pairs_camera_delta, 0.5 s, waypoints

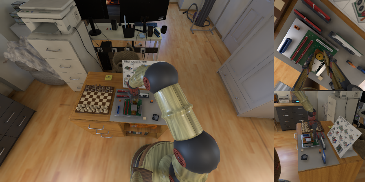R -24 97 982, 0 55 84, 81 -49 32, 35. Camera 964, 0 -55 -84

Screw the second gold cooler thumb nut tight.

position x=+1 y=+0 z=+0 rotation rx=+0.0 ry=-19.4 rz=-29.6
